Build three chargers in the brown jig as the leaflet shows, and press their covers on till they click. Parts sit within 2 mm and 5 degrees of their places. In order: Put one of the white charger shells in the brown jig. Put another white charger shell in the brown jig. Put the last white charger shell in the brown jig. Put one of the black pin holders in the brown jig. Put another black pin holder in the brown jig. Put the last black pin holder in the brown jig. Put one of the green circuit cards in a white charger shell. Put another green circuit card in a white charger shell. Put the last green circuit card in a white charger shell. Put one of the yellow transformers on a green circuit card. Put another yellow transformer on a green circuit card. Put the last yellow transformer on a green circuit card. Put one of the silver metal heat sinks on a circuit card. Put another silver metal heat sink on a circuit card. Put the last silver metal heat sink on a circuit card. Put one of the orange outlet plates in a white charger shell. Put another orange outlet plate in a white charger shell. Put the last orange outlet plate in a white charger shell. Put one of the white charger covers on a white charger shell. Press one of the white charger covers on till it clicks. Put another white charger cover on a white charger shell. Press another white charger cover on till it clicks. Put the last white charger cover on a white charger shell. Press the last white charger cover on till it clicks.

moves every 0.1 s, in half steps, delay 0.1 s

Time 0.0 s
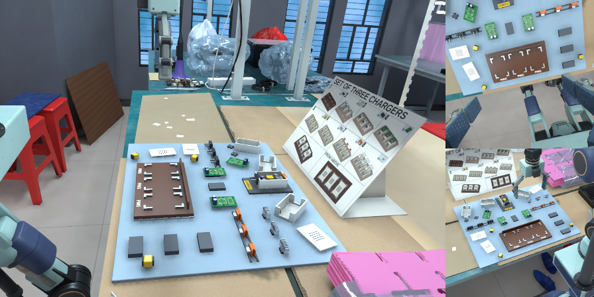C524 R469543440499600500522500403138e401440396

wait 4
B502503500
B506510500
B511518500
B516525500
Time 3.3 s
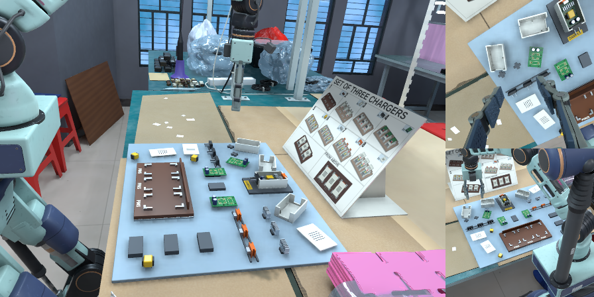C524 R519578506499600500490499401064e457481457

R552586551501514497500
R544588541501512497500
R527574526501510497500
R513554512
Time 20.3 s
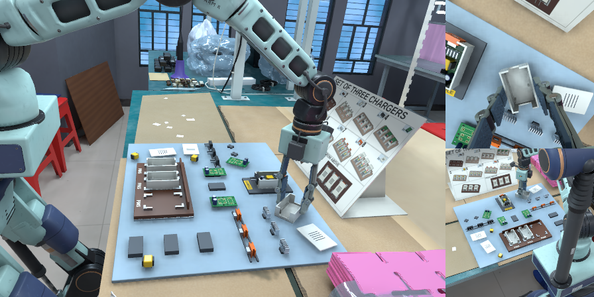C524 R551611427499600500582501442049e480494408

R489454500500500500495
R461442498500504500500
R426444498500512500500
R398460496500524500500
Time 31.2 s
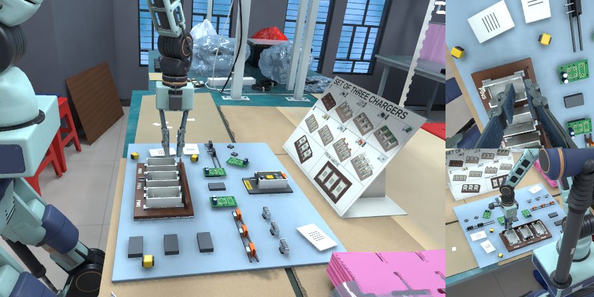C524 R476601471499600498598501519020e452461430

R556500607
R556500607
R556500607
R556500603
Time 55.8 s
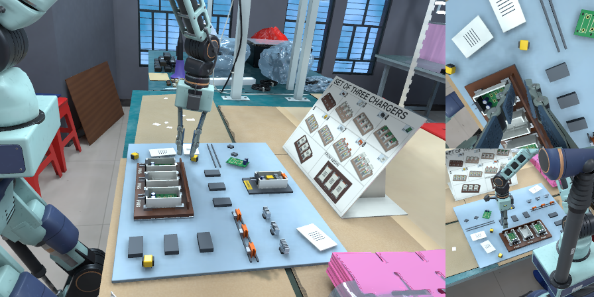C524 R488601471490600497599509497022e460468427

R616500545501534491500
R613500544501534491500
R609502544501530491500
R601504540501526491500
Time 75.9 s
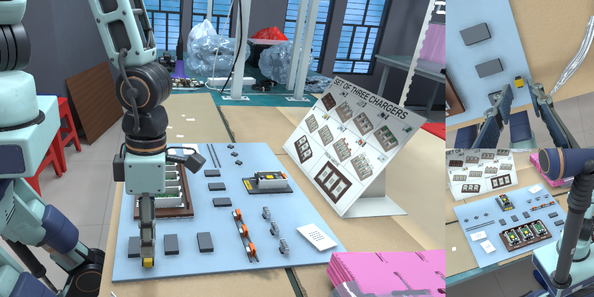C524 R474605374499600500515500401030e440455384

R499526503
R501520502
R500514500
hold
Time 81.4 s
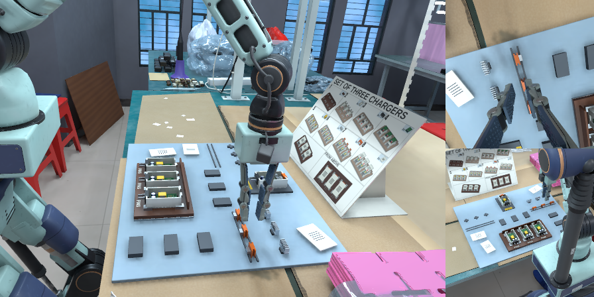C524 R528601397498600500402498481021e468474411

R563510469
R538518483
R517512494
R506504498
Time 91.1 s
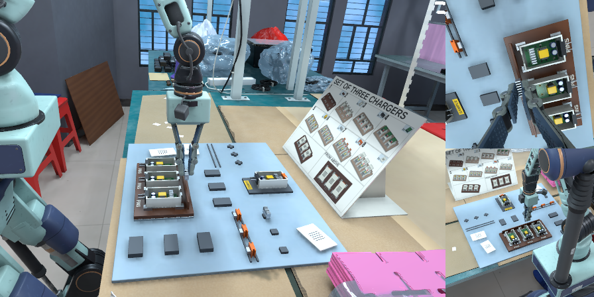C524 R482599438500600500402500481009e439453432

R470530518
R490524506
hold
hold
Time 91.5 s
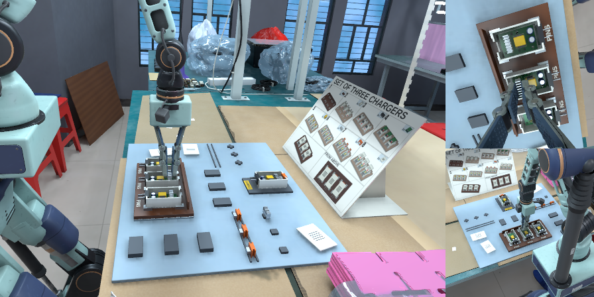C524 R473604443500600499402500481009e439454436

hold
R500502500
hold
R498504501
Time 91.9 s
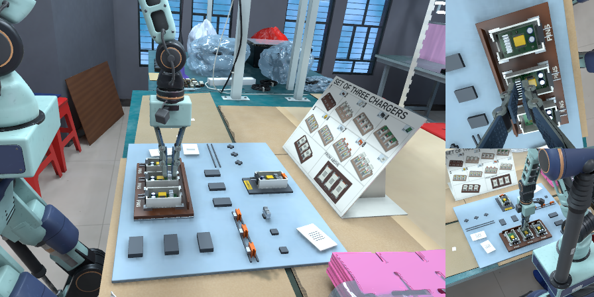C524 R473604443500600500402499481009e439454436

R500506500
R500506500
R500504500
hold
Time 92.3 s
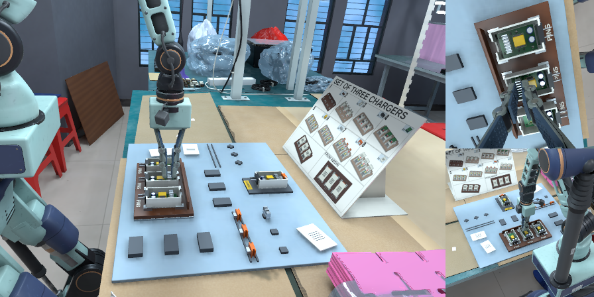C524 R473605443499600500402499481009e440455436

R500502500500500500503
hold
R500500500
R500496500
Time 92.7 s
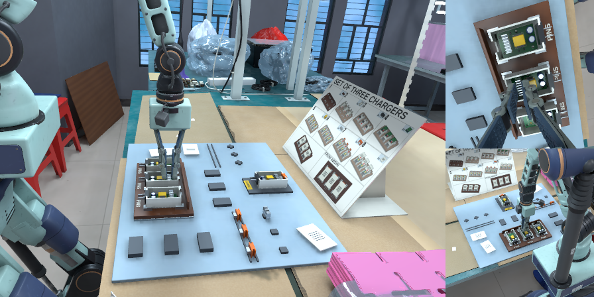C524 R473606443499600500402499481012e441455436

R499492498
R509482495
R524476491500500500509
R556482479
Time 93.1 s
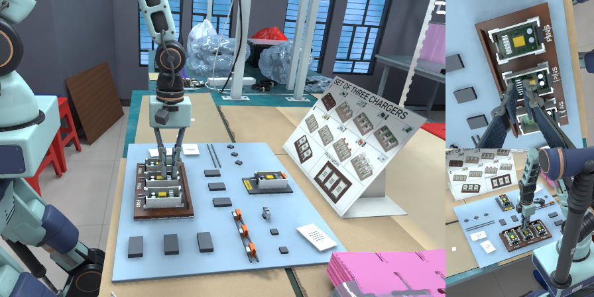C524 R474604442499600500402499481012e439454435

R584494468
R599500462
R605500460
R606500457
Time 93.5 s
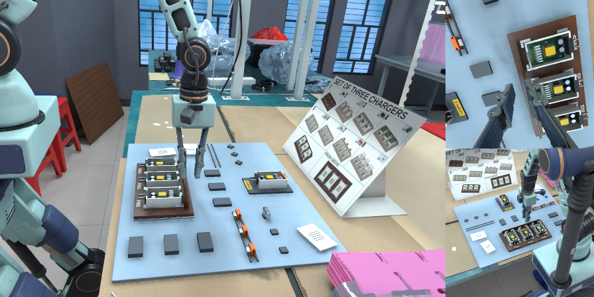C524 R490601437499600500402499481021e445457432

R606500459e556536472
R605500460502500499500e553538471
R606500459e553544475
R602500459e550546479
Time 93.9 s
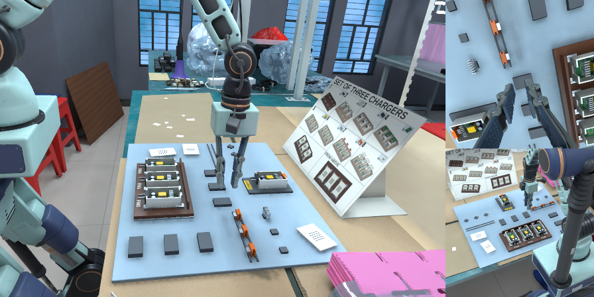C524 R513601428498600500402499481021e457465427

R591502465e544546481
R567510474
R539518485
R519514493
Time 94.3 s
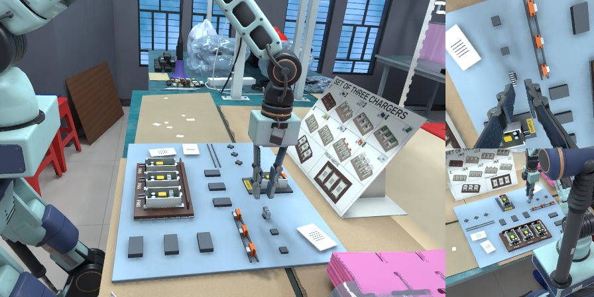C524 R532602421498600501402498481021e467475423

hold
hold
hold
R500512500
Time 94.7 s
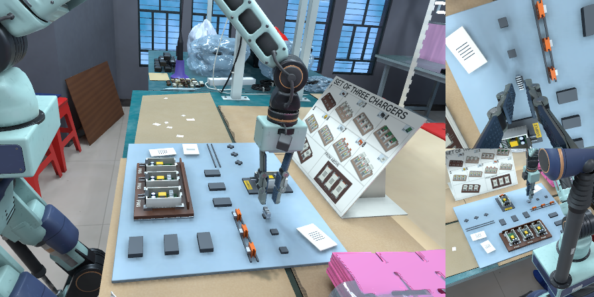C524 R535604420499600501402499481021e469477423

R501524502
R501528502
R500524500499500498500
R500518500
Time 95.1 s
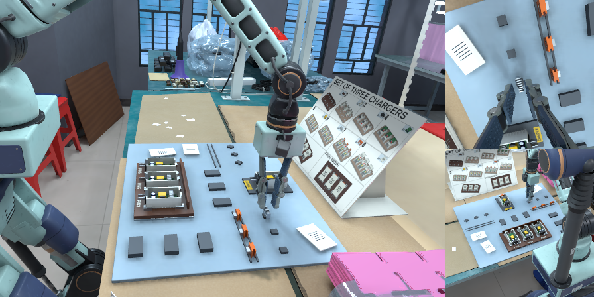C524 R535609420499600501402499481021e471480423

R500514500
hold
R500504500500500500486
hold
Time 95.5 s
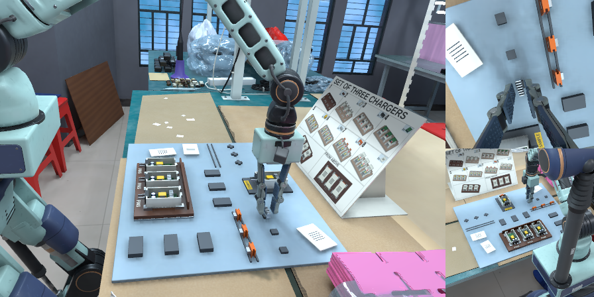C524 R535611420500600500402500481021e472481423

hold
hold
R500496500
R498476501500500500497
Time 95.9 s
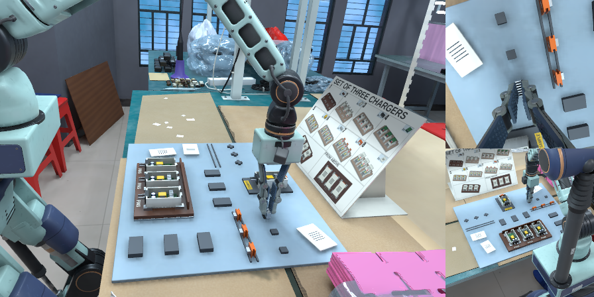C524 R535611420500600500402500481009e472481423

R491456505
R466444524
R435446544
R415464556
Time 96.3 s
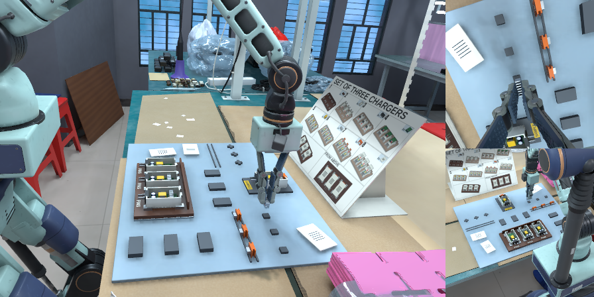C524 R530602423500600501402500481009e463471426

R402486563
R400500568
R398500569499500503500
R398500569
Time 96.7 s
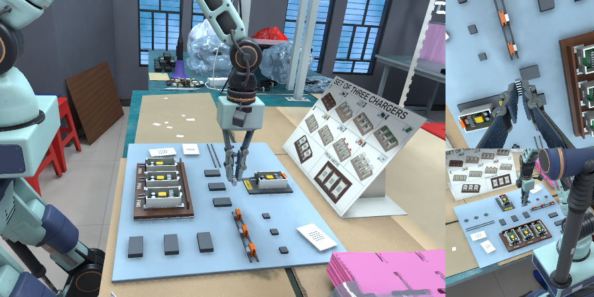C524 R512599435500600500402501481009e454463431

R398500569
R400500568
R401500566
R403504565
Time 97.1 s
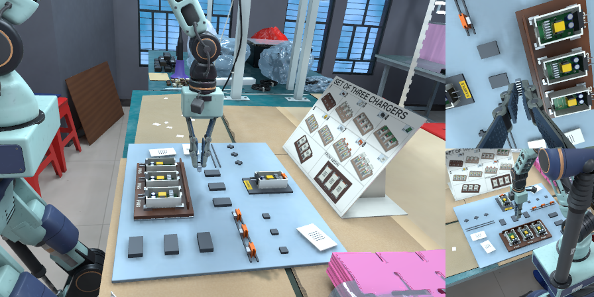C524 R487599452500600500402500481009e439455440

R412510560
R439522541
R469530520
R490524508
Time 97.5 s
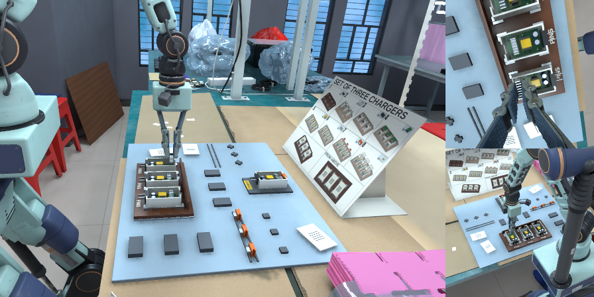C524 R471601462500600499402500481009e433454445

hold
hold
hold
R498500501
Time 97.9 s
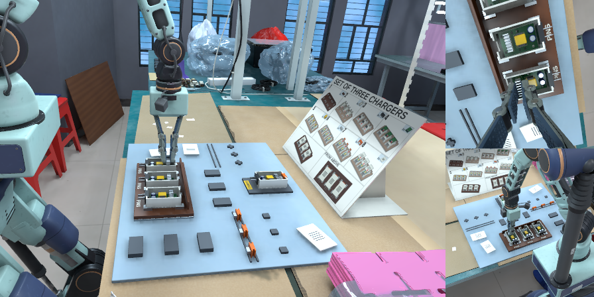C524 R470604463499600499402499481009e435456447

R498502501
R498504501
R500506500
R500506500
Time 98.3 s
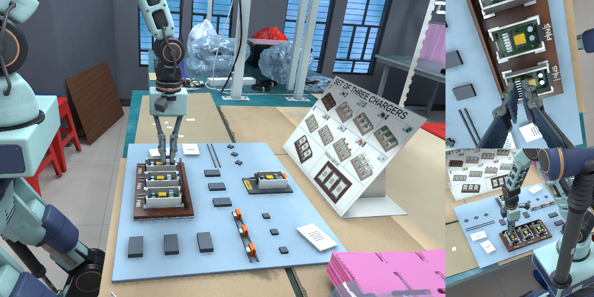C524 R469605463499600500402499481009e435456447

R500504500
hold
R500502500500502500503
hold
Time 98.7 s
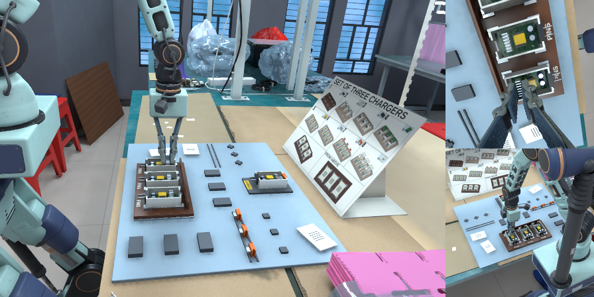C524 R469605463499600500402499481009e435457447

R500500500
R500496500
R501492497
R507482491
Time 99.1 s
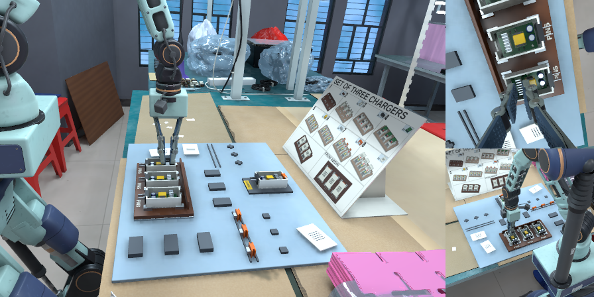C524 R469605463499600500402499482012e435457447

R516476479500500500508
R538482453
R558494428
R570500415
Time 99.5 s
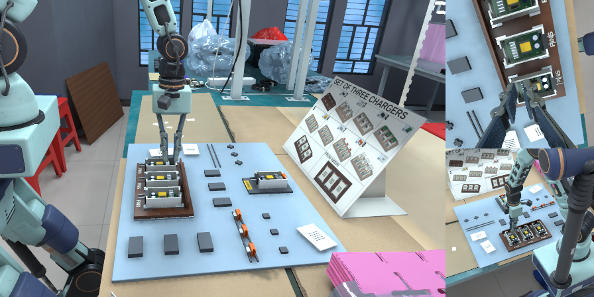C524 R475601455499600500402499482020e437455441

R573500410
R573500410e546512446
R573500410e546514446
R573500412e540516455
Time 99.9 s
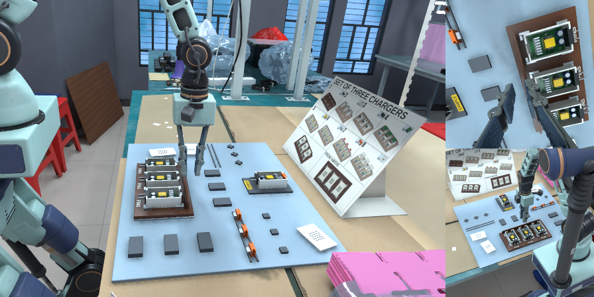C524 R489601439499600500402499482020e445457432

R573500410
R574500409
R575500411
R572500414
